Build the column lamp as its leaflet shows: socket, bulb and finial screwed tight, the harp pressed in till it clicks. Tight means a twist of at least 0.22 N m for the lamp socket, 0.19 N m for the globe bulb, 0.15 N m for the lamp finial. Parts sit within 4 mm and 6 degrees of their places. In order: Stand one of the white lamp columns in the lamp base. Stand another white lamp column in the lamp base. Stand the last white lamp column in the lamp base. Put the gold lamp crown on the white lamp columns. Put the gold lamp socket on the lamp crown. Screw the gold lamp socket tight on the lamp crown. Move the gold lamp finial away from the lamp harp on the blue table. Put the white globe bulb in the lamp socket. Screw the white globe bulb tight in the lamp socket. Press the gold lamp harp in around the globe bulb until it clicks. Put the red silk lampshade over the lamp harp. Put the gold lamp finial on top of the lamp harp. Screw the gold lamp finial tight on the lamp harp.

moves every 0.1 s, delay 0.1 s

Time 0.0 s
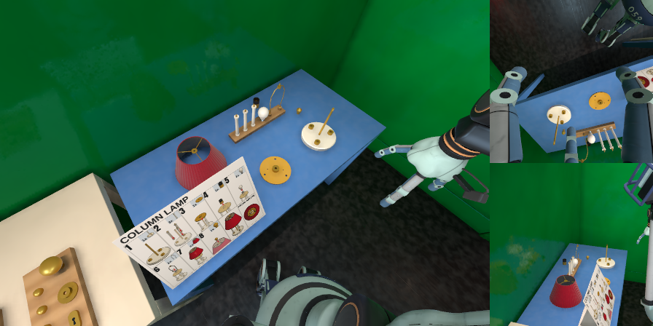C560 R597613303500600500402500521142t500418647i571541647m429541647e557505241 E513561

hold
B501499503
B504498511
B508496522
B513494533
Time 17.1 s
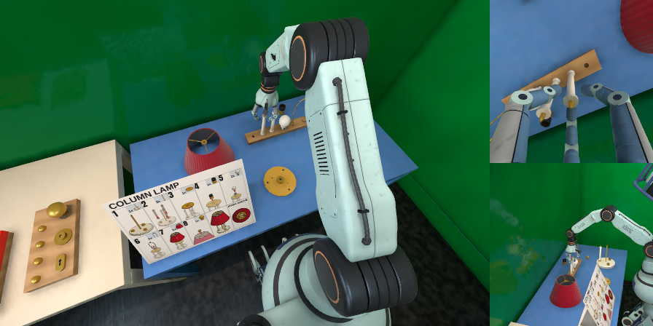C560 R517662401498600500420499560036t500474647i522513647m478513647e532550332 E482561

R500500500
hold
Rt500507500i494497500m506496500
Rt500513500i489494500m511493500
Rt500510500i492495500m508495500
Rt500506498i493496497m507495497
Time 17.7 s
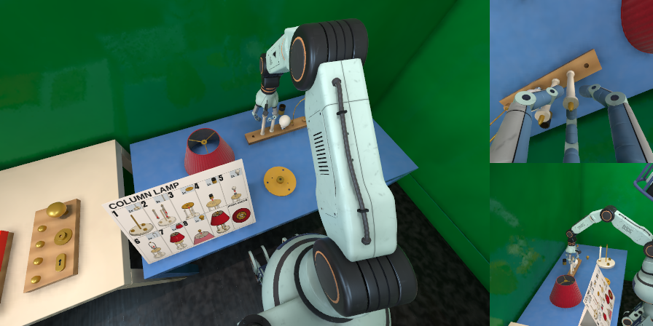C560 R517662401498600500420499560020t500483647i516509647m484509647e532550332 E482561

Rt500503499i496498499m503498499
Rt500506498i493496497m507496497
Rt500511495i487493493m514493493
Rt500515492i481489488m520489487
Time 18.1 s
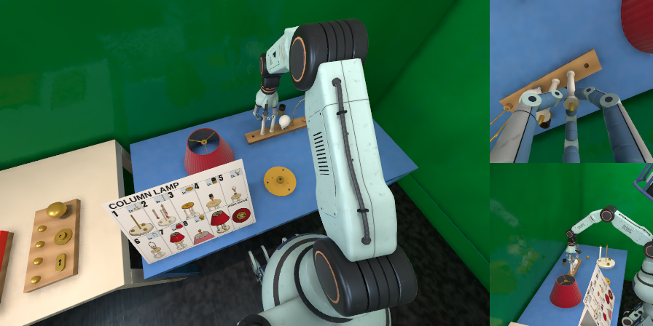C560 R517662401498600500420499560011t500487646i512507646m488507646e532550332 E482561

Rt500513493i483490489m517490489
Rt500512494i485491491m515491490
Rt500511494i486492491m515491491
Rt500511495i486492492
Rm514492492
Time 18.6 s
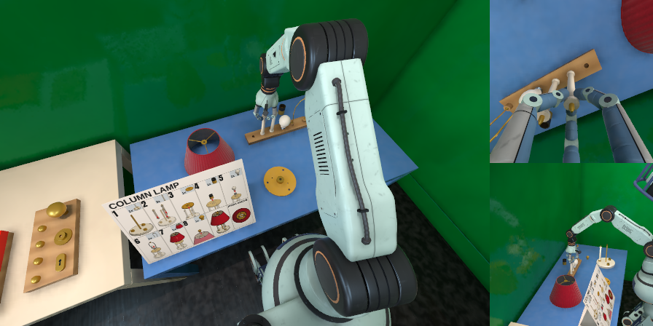C560 R517662401498600500420499560010t500487646i511506646m489506646e532550332 E482561

R500498500t500510495
R500486500i487493492
R502474499i488493493m513493492
R509467491500499500500t500509495m512493493
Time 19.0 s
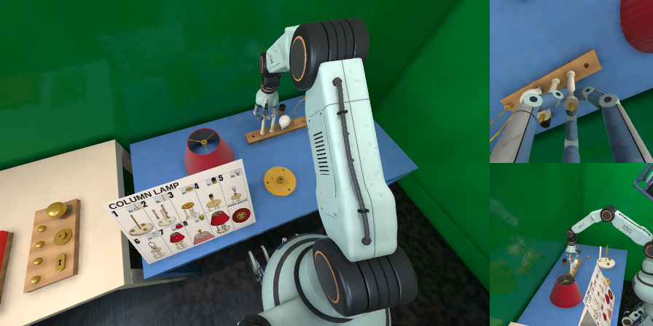C560 R517658401498600500420499560010t500487646i511506646m489507646e533547330 E482561

R519468481500498500500i488494493
R531478471500496500500
R540489463500494499500m513493492
R545494462500492499500t500510495i487493492m514492492
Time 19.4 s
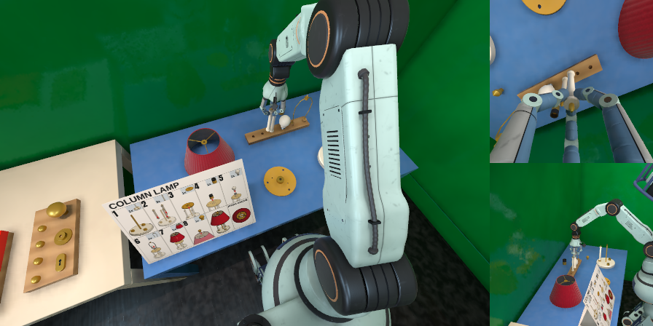C560 R528648392498600501417498556010t500487646i511506646m489506646e539533320 E482561

R548495463499492500500
R549495465499491500500t500511495
R550495467499491499500
R552495469499491499500
